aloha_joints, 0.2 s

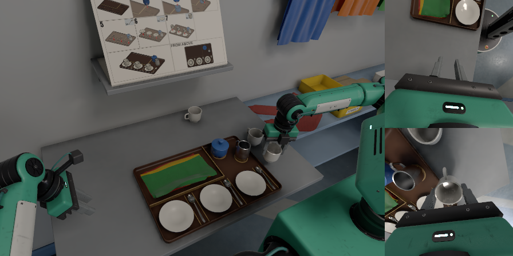R joints 109 48 -101 127 -78 84 -80, 441 -176 86, 0 0 -100, -39 -92 0, 62. L joints 71 90 -56 103 122 -96 -71, 443 487 156, 1 -49 -87, -100 0 -1, 30. Torso joints 477. Base. Camera 0 461 774, 65 -39 -65, -46 -88 8
[1.239, 1.579, -0.970, 1.802, 2.130, -1.677, -1.245, 0.27, 1.901, 0.836, -1.768, 2.219, -1.368, 1.474, -1.390, 0.56, 0.477, 0.000, 0.000, 0.000]

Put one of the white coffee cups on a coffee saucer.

[1.239, 1.579, -0.970, 1.802, 2.130, -1.677, -1.245, 0.27, 1.910, 0.807, -1.763, 2.234, -1.356, 1.469, -1.189, 0.53, 0.477, 0.000, 0.000, 0.000]
